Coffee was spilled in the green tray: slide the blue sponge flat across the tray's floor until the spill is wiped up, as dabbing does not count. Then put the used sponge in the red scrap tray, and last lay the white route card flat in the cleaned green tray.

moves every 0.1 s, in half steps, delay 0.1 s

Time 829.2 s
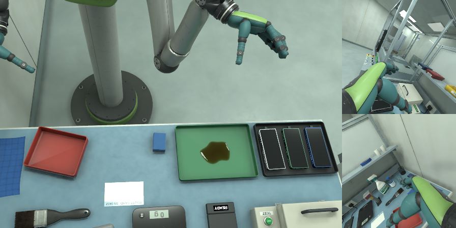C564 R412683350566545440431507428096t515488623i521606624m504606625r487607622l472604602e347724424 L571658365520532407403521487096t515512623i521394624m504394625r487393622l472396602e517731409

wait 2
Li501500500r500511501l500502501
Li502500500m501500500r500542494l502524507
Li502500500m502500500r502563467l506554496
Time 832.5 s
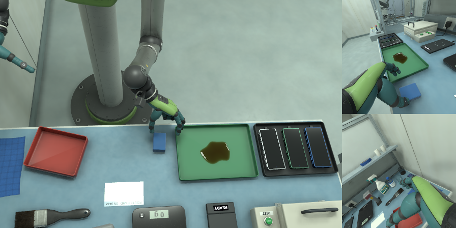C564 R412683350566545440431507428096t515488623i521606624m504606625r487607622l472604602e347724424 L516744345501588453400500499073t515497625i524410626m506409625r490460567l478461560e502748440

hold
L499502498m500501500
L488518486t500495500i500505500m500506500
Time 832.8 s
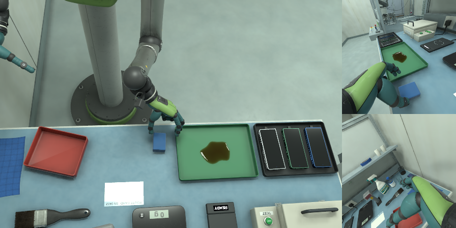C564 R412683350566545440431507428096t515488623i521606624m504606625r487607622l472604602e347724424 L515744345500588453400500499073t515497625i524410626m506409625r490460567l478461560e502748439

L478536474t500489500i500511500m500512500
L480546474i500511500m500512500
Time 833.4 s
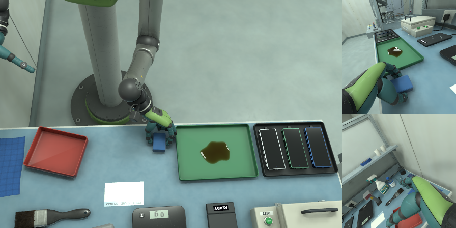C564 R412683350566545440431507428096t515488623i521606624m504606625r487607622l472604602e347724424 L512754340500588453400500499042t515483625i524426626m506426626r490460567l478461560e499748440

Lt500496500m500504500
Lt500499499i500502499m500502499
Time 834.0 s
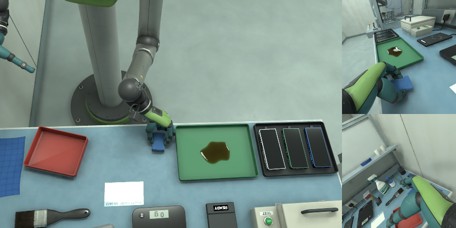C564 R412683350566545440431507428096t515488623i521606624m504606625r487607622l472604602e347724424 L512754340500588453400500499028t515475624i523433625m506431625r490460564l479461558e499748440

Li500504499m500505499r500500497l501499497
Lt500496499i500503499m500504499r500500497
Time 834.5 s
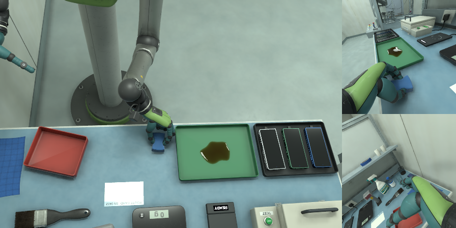C564 R412683350566545440431507428096t515488623i521606624m504606625r487607622l472604602e347724424 L512754340500588453400500499026t516474625i524434625m507433625r490460560l479460554e499748440

Lr500499502l500500502
Ll500500503
L500496500t500498499r499500502
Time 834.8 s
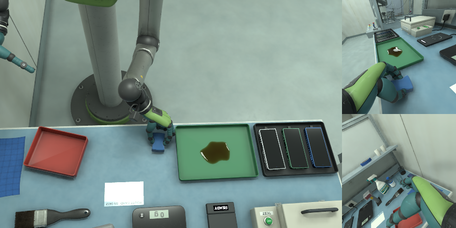C564 R412683350566545440431507428096t515488623i521606624m504606625r487607622l472604602e347724424 L512754340500588453400500499027t515475625i524433625m507432625r491459561l479460555e499748440

L502470499r500500502l500501502
L506444499m500502500e506492471
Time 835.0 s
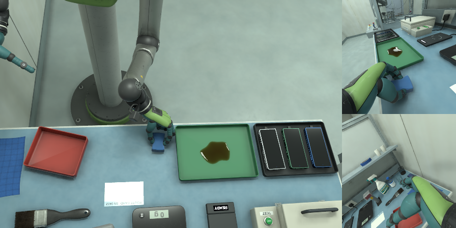C564 R412683350566545440431507428096t515488623i521606624m504606625r487607622l472604602e347724424 L512753340500588453400500499028t515476625i524433625m507432625r490459562l479460556e499748440

L534438494500498500500r500500502
L565450492502496499500l500500501
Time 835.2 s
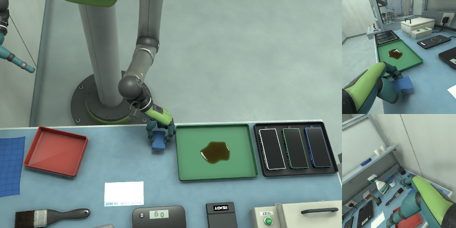C564 R412683350566545440431507428096t515488623i521606624m504606625r487607622l472604602e347724424 L512748340500588453400500499029t515477625i524433625m507432625r490459563l479461557e499747437

L587470491500494500500
L602488492500492500500e549492488
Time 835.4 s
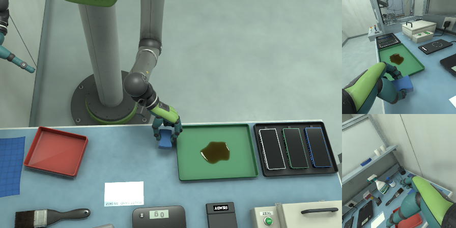C564 R412683350566545440431507428096t515488623i521606624m504606625r487607622l472604602e347724424 L519742339501588453400500498029t515477625i524433625m507432626r490459564l478461558e502746433

L602502492500492500500e552492493
L594510491500494500500e562492499
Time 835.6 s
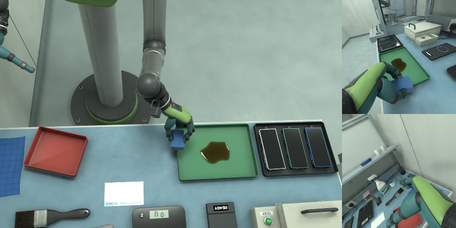C564 R412683350566545440431507428096t515488623i521606624m504606625r487607622l472604602e347724424 L530741338502588453400500495029t515477625i524433625m507432626r490459564l478461558e507745432

L564536495500496500500e557496515
L534556499e531504526
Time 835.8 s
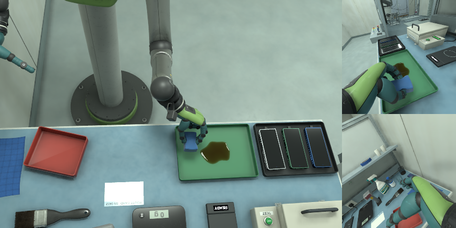C564 R412683350566545440431507428096t515488623i521606624m504606625r487607622l472604602e347724424 L541742337503588453400500493029t515477625i524433625m507432626r490459564l478461558e514744431

L512554500e507506524
L503542501e498506517
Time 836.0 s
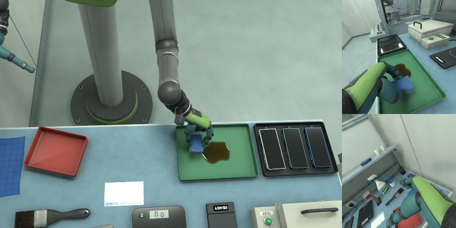C564 R412683350566545440431507428096t515488623i521606624m504606625r487607622l472604602e347724424 L545748337503588453400500492029t515477625i524433625m507432626r490459564l478461558e518744434

L498522501e498504508
L498508501
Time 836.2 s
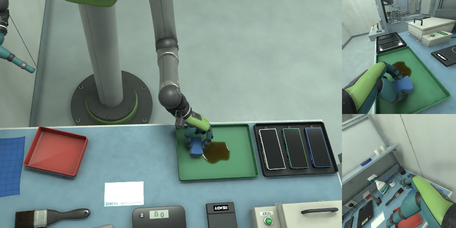C564 R412683350566545440431507428096t515488623i521606624m504606625r487607622l472604602e347724424 L545752337504588453400500492029t515477625i524433625m507432626r490459564l478461558e518745436

hold
hold
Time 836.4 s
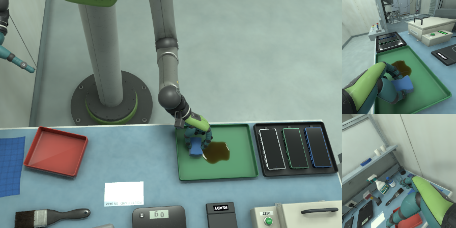C564 R412683350566545440431507428096t515488623i521606624m504606625r487607622l472604602e347724424 L545753337504588453400500492029t515477624i524433625m507432626r490459564l478461558e518745436

L523502503
L549502504
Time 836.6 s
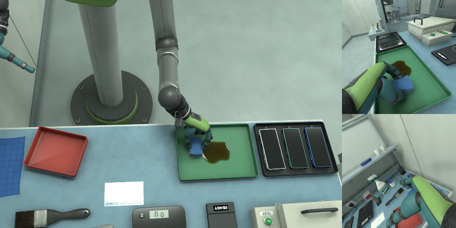C564 R412683350566545440431507428096t515488623i521606624m504606625r487607622l472604602e347724424 L545753337504588453400500492029t515477624i524433625m507432626r490459564l478461558e518745436

L563500505
L563500505
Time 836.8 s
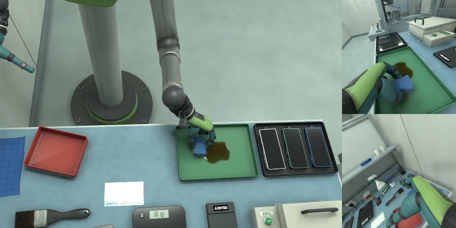C564 R412683350566545440431507428096t515488623i521606624m504606625r487607622l472604602e347724424 L550753337504588453400500492029t516477625i524434625m507433626r490459564l478461558e520745437

L564500507e536492507
L566500506e536490507
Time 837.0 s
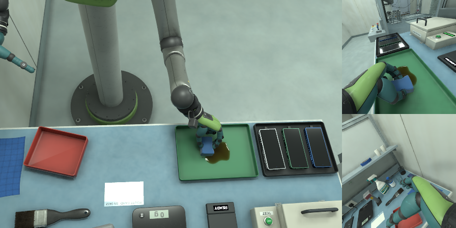C564 R412683350566545440431507428096t515488623i521606624m504606625r487607622l472604602e347724424 L557753338503588453400500492029t516477625i524434625m507433626r490459564l478461558e523744438

L566500506e533490504
L563500505e530490504
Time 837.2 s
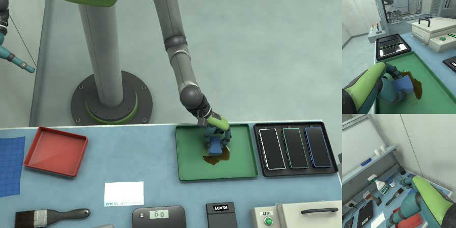C564 R412683350566545440431507428096t515488623i521606624m504606625r487607622l472604602e347724424 L564753338504588453400500492029t516477625i524434625m507433626r490459564l478461558e527743438

L562500499e530488499
L556502488e526486489
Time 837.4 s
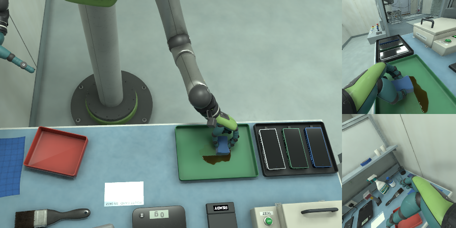C564 R412683350566545440431507428096t515488623i521606624m504606625r487607622l472604602e347724424 L571753339504588453400500492029t516477625i524434625m507433626r490459564l478461558e530742439

L535500468
L507500452
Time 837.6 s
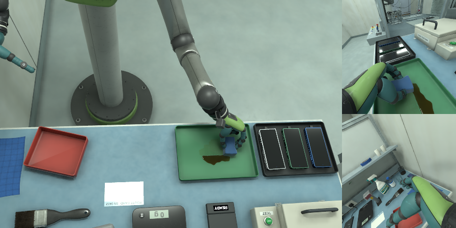C564 R412683350566545440431507428096t515488623i521606624m504606625r487607622l472604602e347724424 L577753338504588453400500492029t516477625i524434625m507433626r490459564l478461558e533741438

L474500459
L449502476
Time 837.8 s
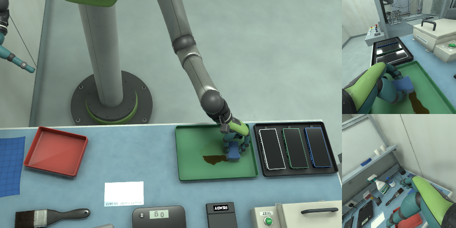C564 R412683350566545440431507428096t515488623i521606624m504606625r487607622l472604602e347724424 L578753333504588453400500492029t515477624i524434625m507433626r490459564l478461558e534739433

L438502489
L433502493
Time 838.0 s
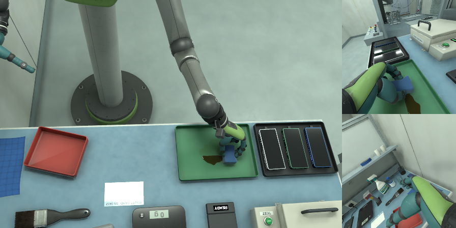C564 R412683350566545440431507428096t515488623i521606624m504606625r487607622l472604602e347724424 L573753330504588453400500492029t515477624i524433625m507433626r490459565l478461558e531739431

L434502494e472508495
L436500493e474506494
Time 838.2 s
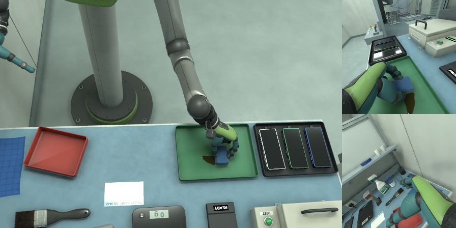C564 R412683350566545440431507428096t515488623i521606624m504606625r487607622l472604602e347724424 L566753329504588453400500492029t515477624i524433625m507432626r490459565l478461558e527740430

L436502493e471506494
L438502492
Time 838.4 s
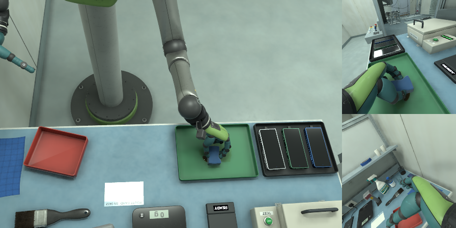C564 R412683350566545440431507428096t515488623i521606624m504606625r487607622l472604602e347724424 L559753329504588453400500492029t515477624i524433625m507432626r490459565l478461558e524741430

L444502495
L451502496
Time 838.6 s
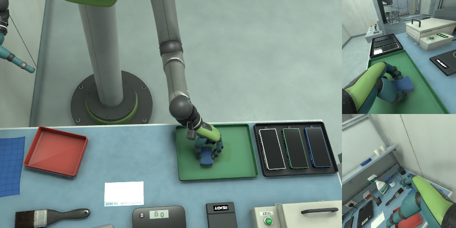C564 R412683350566545440431507428096t515488623i521606624m504606625r487607622l472604602e347724424 L552753328504588453400500492029t515477624i524433625m507432626r490459564l478461558e521742429

L473502497
L492502498
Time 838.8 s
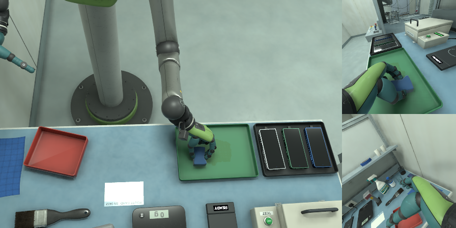C564 R412683350566545440431507428096t515488623i521606624m504606625r487607622l472604602e347724424 L547753328504588453400500492029t515477624i524433625m507432626r490459564l478461558e518742429

hold
hold
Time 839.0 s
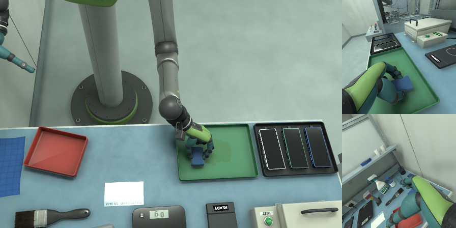C564 R412683350566545440431507428096t515488623i521606624m504606625r487607622l472604602e347724424 L546753327504588453400500492029t515477624i524433625m507432626r490459565l478461558e517742428

L500470500
L496438500
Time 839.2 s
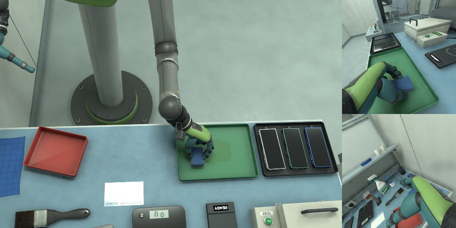C564 R412683350566545440431507428096t515488623i521606624m504606625r487607622l472604602e347724424 L546753327504588453400500492029t515477624i524433625m507432626r490459565l478461558e517742428

L474426499500508500500e503488477
L446436499500516500500e497492483
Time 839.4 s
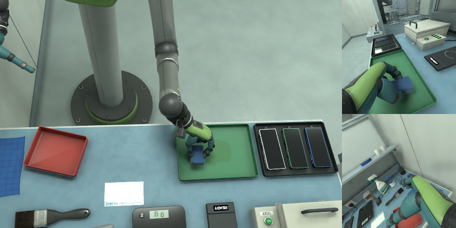C564 R412683350566545440431507428096t515488623i521606624m504606625r487607622l472604602e347724424 L545747327504588453400500492029t515477624i524433625m507432626r490459565l478461558e517741426

L420460498500524500500e485500495
L404486498500530500500e490504506
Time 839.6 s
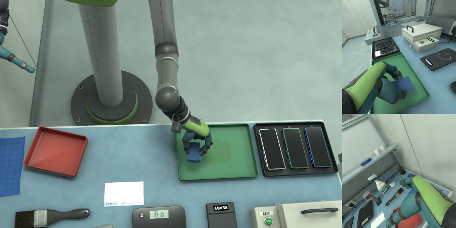C564 R412683350566545440431507428096t515488623i521606624m504606625r487607622l472604602e347724424 L539739327501588453400500498029t515477624i524433625m507432626r490459565l478461558e517741424

L397496497502534499500e505504509
L398498499502536499500e503502505
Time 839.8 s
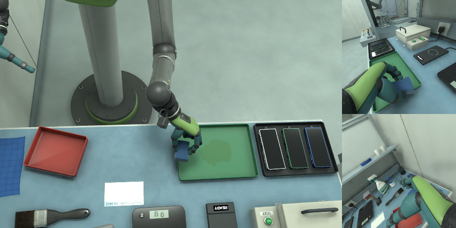C564 R412683350566545440431507428096t515488623i521606624m504606625r487607622l472604602e347724424 L529738327496588453400500509029t515477624i524433625m507432626r490459565l478461558e515741425

L397498497501536502500e489504504
L397498497499534503500e493502500
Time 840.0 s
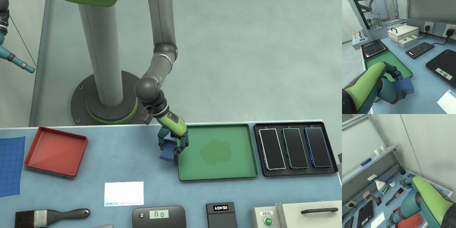C564 R412683350566545440431507428096t515488623i521606624m504606625r487607622l472604602e347724424 L517737327490589455403501522029t515477624i524433625m507432626r490459565l478461558e516741425

L397498497500536500500e505496493
L400498498500536500500e501494490
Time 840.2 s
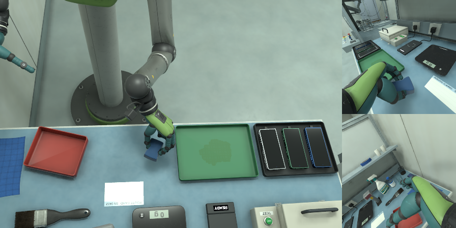C564 R412683350566545440431507428096t515488623i521606624m504606625r487607622l472604602e347724424 L505737327484588456406500535029t515477624i524433625m507432626r490459565l478461558e515742425

L397498497501536502500e487496489
L394498497501536502500e492492482
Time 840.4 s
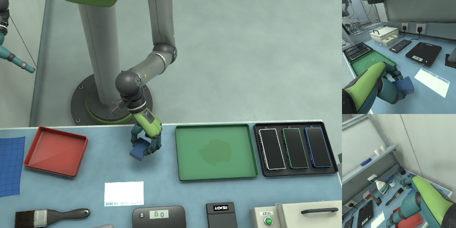C564 R412683350566545440431507428096t515488623i521606624m504606625r487607622l472604602e347724424 L494737327479589459412501547029t515477624i524433625m507432626r490459565l478461558e515741424

L399498496500536500500e502486476
L399498496500536500500e497486474
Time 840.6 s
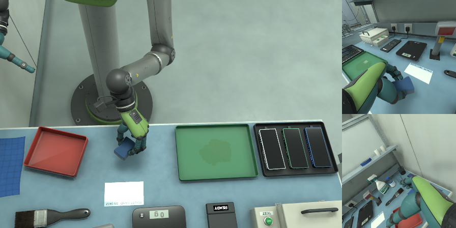C564 R412683350566545440431507428096t515488623i521606624m504606625r487607622l472604602e347724424 L482737327473589462419500558029t515477624i524433625m507432626r490459565l478461558e514740422

L399498496501536502500e499482466
L395498498501536502500e492480466
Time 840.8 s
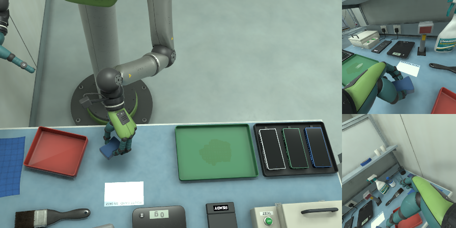C564 R412683350566545440431507428096t515488623i521606624m504606625r487607622l472604602e347724424 L471736327469589466428501569029t515477624i524433625m507432626r490459565l478461558e513739419

L399496496500534500500e490478462
L397496497500534500500e491472457
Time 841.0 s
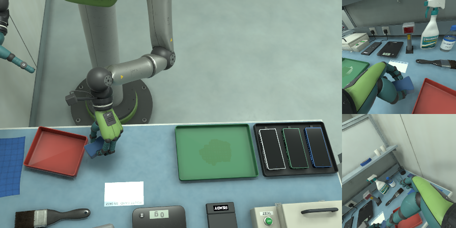C564 R412683350566545440431507428096t515488623i521606624m504606625r487607622l472604602e347724424 L459736327465589471438500578029t515477624i524433625m507432626r490459565l478461558e513736415

L398498495501534502500e494464450
L398500495501534502500e493460448
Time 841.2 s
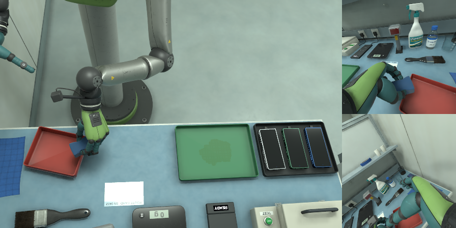C564 R412683350566545440431507428096t515488623i521606624m504606625r487607622l472604602e347724424 L448736327462589476448501585029t515477624i524433625m507432626r490459565l478461558e511733410

L407512496501530502500e489466460
L422530497501524502500e479484480
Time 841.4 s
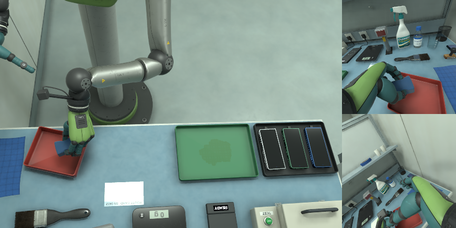C564 R412683350566545440431507428096t515488623i521606624m504606625r487607622l472604602e347724424 L433736327458589483462500593029t515477624i524433625m507432626r490459565l478461558e509727403

L455552498500514500500e486504504
L482568501500506500500
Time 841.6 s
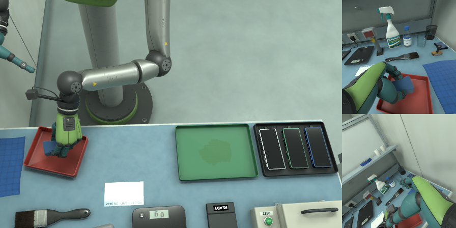C564 R412683350566545440431507428096t515488623i521606624m504606625r487607622l472604602e347724424 L427739327457589486468500595029t515477624i524433625m507432626r490459565l478461558e508727402

L500564500
L502550499
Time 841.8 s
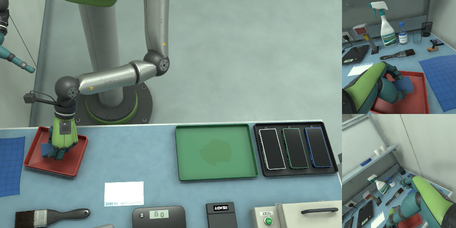C564 R412683350566545440431507428096t515488623i521606624m504606625r487607622l472604602e347724424 L425746327457589487471500596029t515477624i524433625m507432626r490459565l478461558e507728404

L502524499498500501500
L500508500
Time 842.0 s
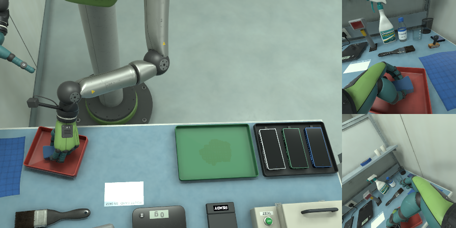C564 R412683350566545440431507428096t515488623i521606624m504606625r487607622l472604602e347724424 L425752327457589487471500596029t515477624i524433625m507432626r490459565l478461558e507730406

hold
hold
